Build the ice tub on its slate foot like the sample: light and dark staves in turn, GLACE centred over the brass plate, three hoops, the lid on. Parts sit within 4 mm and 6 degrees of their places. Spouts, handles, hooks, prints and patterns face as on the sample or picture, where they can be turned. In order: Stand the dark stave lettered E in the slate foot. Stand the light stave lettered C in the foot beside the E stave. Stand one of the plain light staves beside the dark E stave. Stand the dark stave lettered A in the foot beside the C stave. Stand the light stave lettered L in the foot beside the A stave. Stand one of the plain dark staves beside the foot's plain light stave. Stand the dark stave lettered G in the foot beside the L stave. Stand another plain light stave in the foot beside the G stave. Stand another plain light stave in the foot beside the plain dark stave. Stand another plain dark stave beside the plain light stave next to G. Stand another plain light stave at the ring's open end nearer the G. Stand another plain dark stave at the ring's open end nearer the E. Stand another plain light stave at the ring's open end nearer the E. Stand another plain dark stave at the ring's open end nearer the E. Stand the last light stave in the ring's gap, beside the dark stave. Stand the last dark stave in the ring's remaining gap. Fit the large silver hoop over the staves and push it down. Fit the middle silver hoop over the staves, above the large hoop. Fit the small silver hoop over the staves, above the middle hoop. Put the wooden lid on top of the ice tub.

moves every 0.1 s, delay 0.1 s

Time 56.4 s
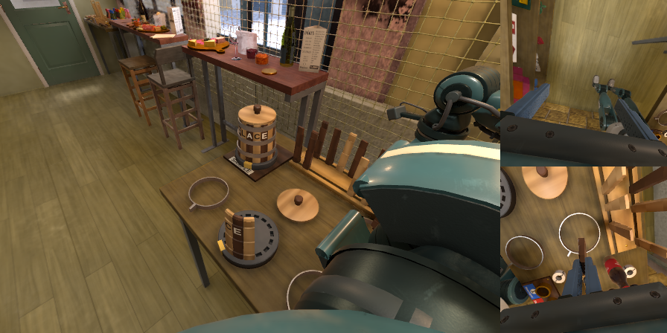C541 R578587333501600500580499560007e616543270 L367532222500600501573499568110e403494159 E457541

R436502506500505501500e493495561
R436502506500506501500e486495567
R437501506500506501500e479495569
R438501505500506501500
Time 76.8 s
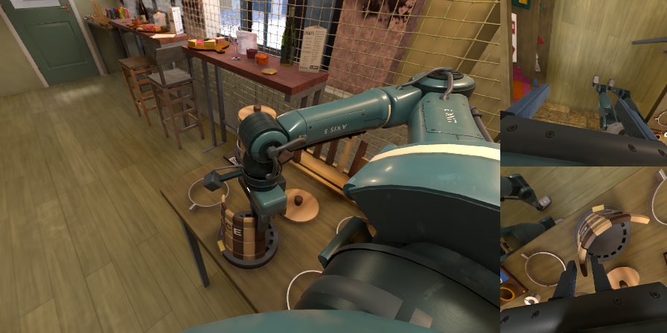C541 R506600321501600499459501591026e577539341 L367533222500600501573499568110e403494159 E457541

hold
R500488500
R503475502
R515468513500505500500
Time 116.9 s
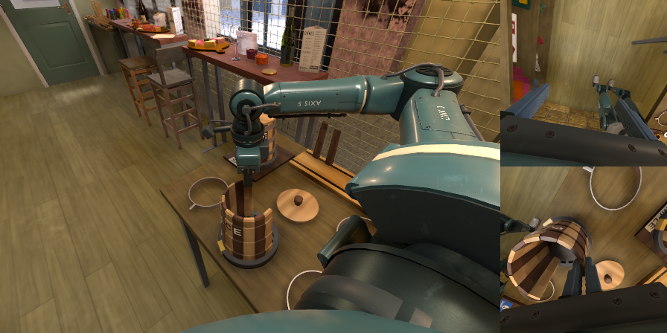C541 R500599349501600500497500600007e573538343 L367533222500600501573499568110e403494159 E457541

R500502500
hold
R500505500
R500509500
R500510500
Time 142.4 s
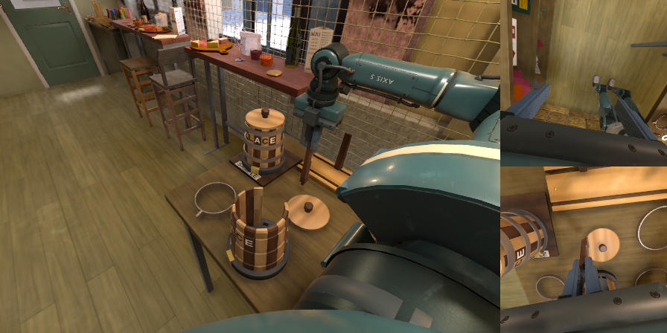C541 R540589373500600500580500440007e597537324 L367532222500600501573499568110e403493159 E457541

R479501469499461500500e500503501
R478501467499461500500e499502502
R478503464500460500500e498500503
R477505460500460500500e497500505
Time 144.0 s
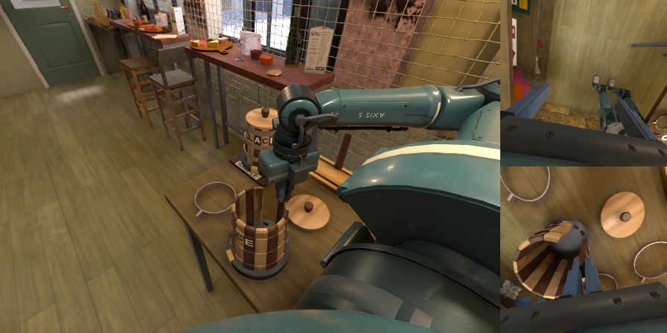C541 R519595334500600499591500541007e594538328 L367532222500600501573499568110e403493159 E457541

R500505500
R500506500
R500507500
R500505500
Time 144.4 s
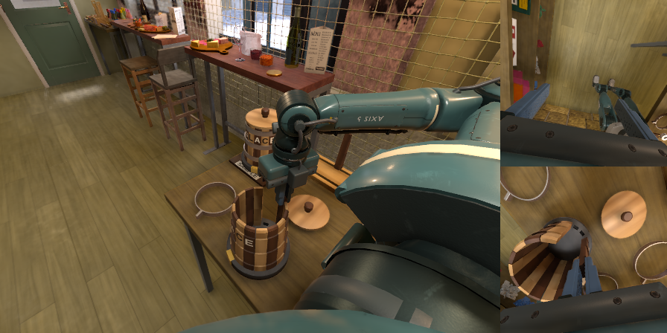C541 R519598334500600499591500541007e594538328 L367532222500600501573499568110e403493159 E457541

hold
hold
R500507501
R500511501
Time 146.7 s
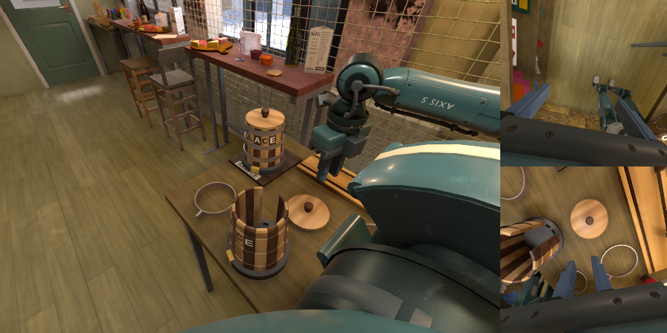C541 R547585342500600499587501550026e610538304 L367532222500600501573499568110e403493159 E457541

R563501520500491499500e510501467
R563501519500490499500e506500475
R562501519500490499500e504501481
R562502520500491499500e502502489
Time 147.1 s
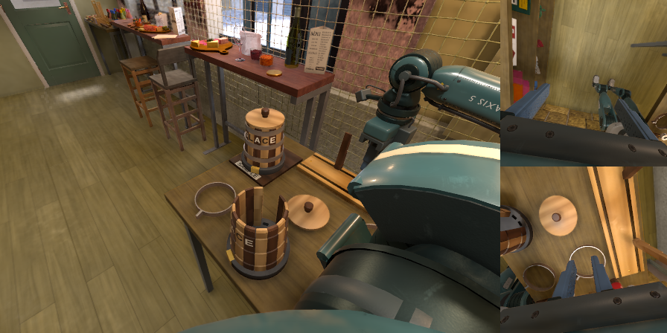C541 R574586351500600499579501561026e615539289 L367532222500600501573499568110e403493159 E457541

R562503520500492499500
R561507520500493500500
R559513519501493500500e499501505
R544522515501495499500e499504506
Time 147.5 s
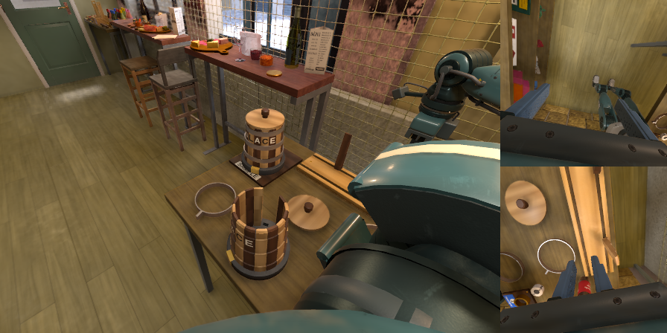C541 R601588359499600498572502570026e615539286 L367533222500600501573499568110e403493159 E457541

R529529511e498506507
R513528507
R504523503
R500514500
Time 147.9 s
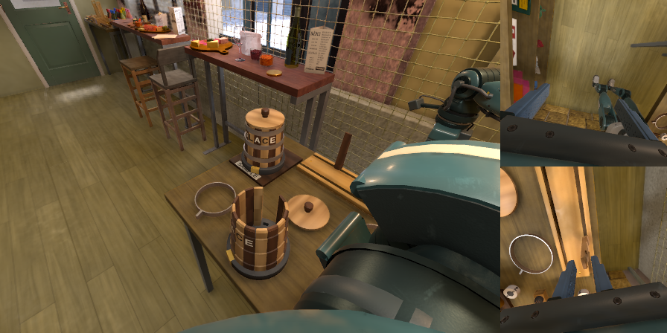C541 R615598363500600499569501573026e615541289 L367532222500600501573499568110e403493159 E457541

hold
hold
hold
R500500501500500500474
hold
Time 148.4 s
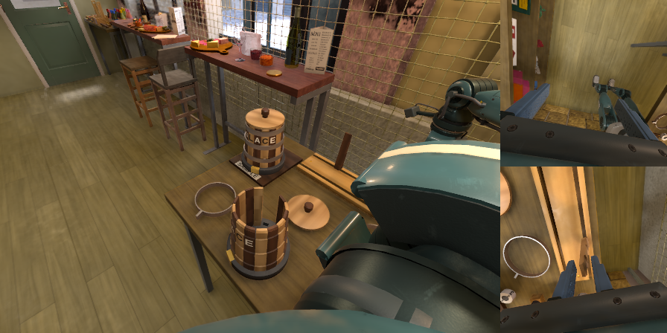C541 R615602363500600499569500573026e615541289 L367532222500600501573499568110e403493159 E457541

hold
hold
hold
hold
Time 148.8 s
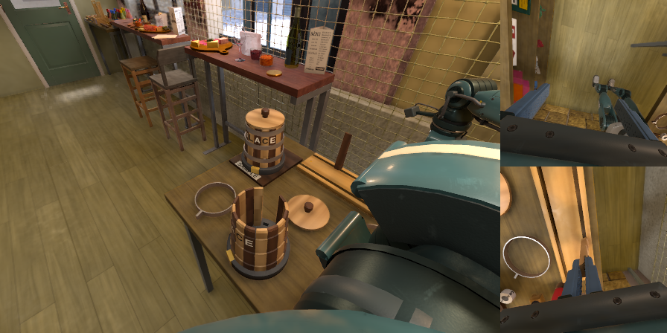C541 R615602363500600499569500573007e615541289 L367532222500600501573499568110e403493159 E457541

R500494500
R500485499
R494476499
R485467498e501495499
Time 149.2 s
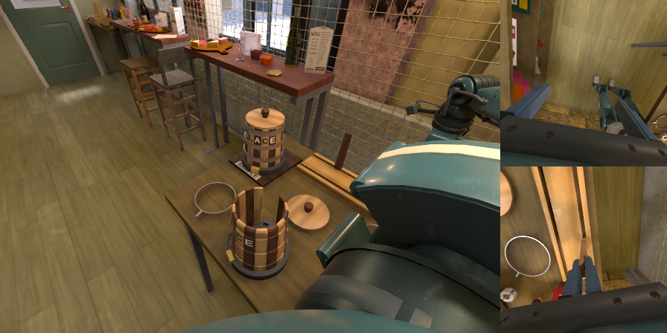C541 R615599363500600499569500573007e615540289 L367532222500600501573499568110e403493159 E457541

R470470496e500497499
R453482494e500500500
R443495494e499500505
R441500494e498500510
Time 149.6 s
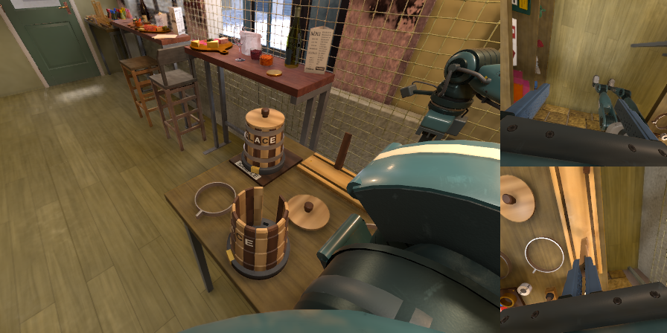C541 R602588362501600500569500573007e615539289 L367532222500600501573499568110e403493159 E457541

R440501493e496501515
R439502493e495501520
R440502493e493500524
R440502493e490500529
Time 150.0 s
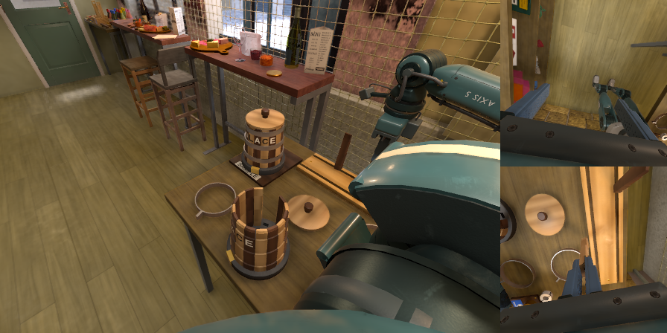C541 R577588359501600499569500573007e613539295 L367532222500600501573499568110e403493159 E457541

R441501493e487499533
R441502493e484498537
R440502493e479498540
R440501493
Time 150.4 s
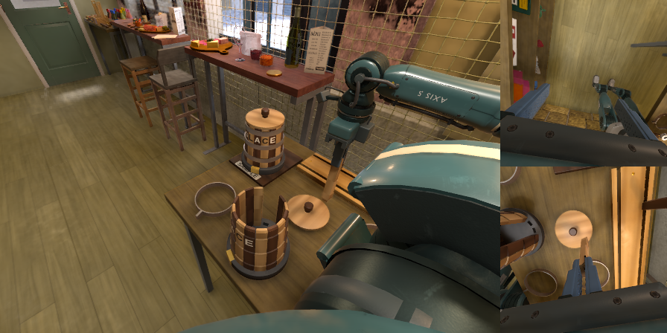C541 R551589356501600499569500573007e608539309 L367532222500600501573499568110e403493159 E457541

R441503488
R444506481
R455508476
R470510473
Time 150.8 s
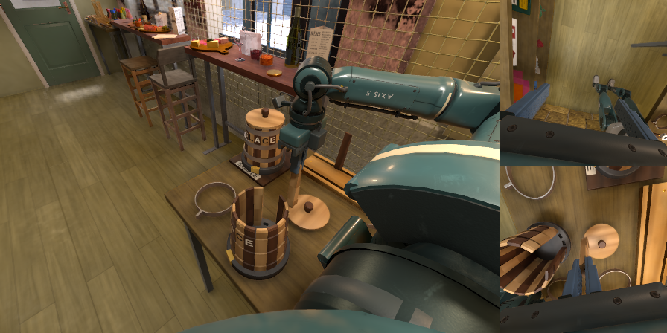C541 R526590350501600499569500573007e596538326 L367532222500600501573499568110e403493159 E457541

R483510474
R491508479
R495505487
hold
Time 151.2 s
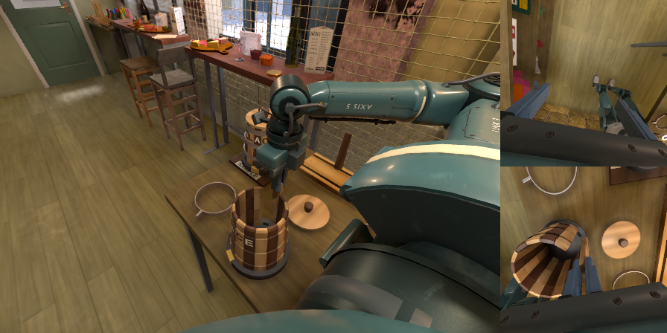C541 R517594340501600500569500573007e591538331 L367532222500600501573499568110e403493159 E457541

hold
R500500500
hold
R500501499
R500503499
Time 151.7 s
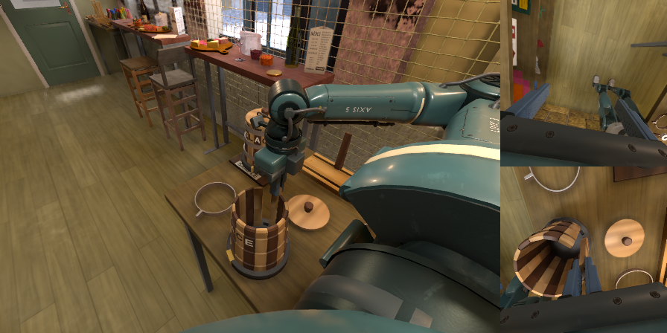C541 R516595338501600499569500573007e590538332 L367532222500600501573499568110e403493159 E457541

R501505499
R500505500
R500506500
R500507500
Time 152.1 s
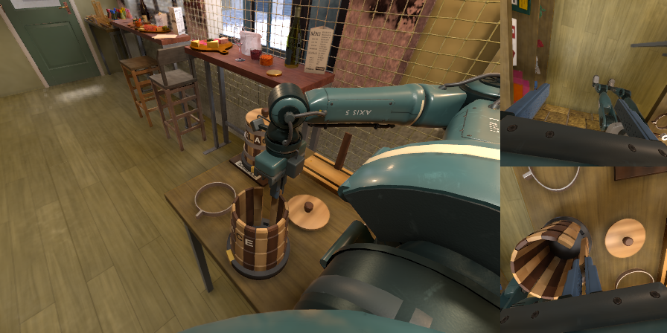C541 R516596338501600499569500573007e590539331 L367532222500600501573499568110e403493159 E457541

R500506500
hold
hold
hold
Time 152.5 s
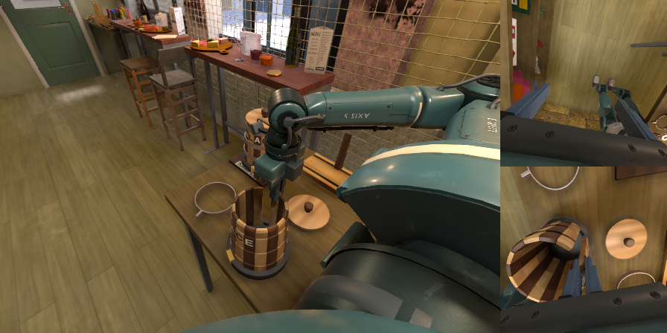C541 R516598338501600500569500573007e590539332 L367532222500600501573499568110e403493159 E457541

R500506500
R500510500
R500509500
R500505500499500500519
R500502500
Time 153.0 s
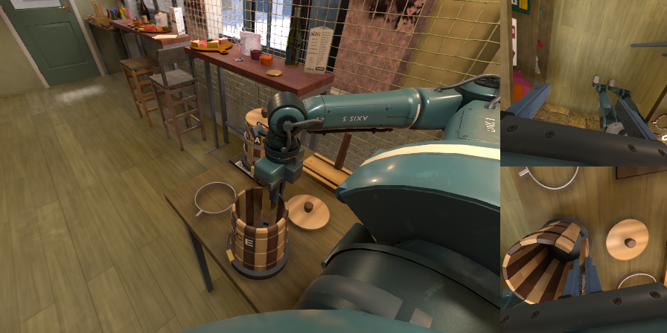C541 R516600338501600500569500573007e590539332 L367532222500600501573499568110e403493159 E457541

R500500500
R500497500
hold
hold
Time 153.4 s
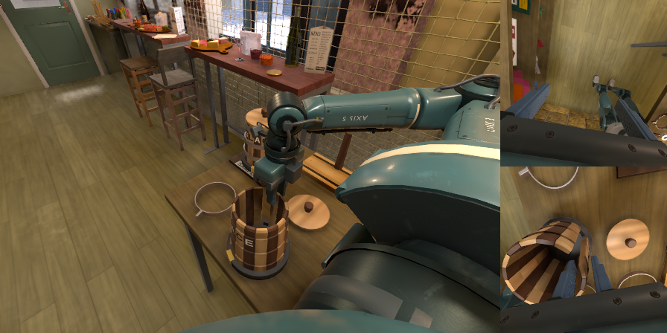C541 R516600338501600499569500573026e590539332 L367532222500600501573499568110e403493159 E457541

hold
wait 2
R500489500
R502477502
R512469513
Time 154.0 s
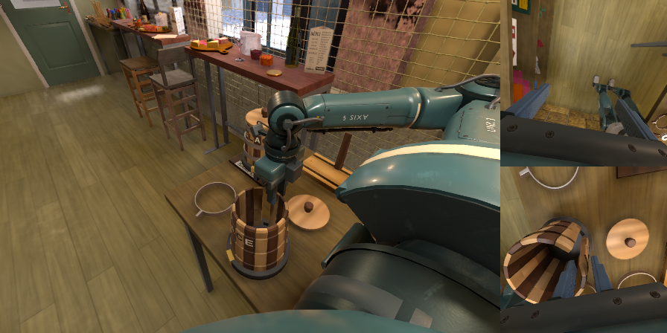C541 R516598338501600499569500573026e590539332 L367532222500600501573499568110e403493159 E457541

R525469525501501500500
R535478535
R541489540500501500500
R543496543500502500500e514503483 Le500500499
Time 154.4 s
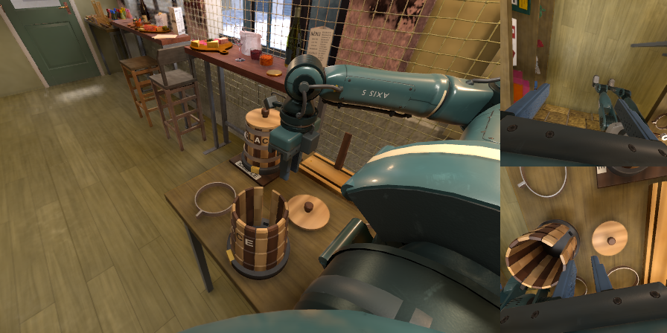C541 R525586348500600500569500572026e596537326 L367532222500600501573499568110e403493159 E457541

R543499544500502499500
R543501545500502499500
R543502544
R542501544501502500500
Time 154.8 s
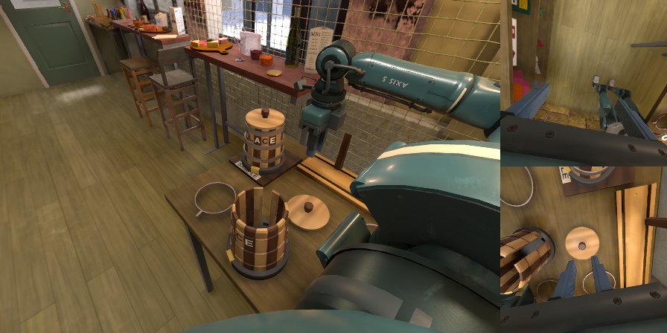C541 R544586366500600498571501570026e601538320 L367532222500600501573499568110e403493159 E457541

R543501544501502500500
R542502544
R541504544501501499500
R541510543501502499500
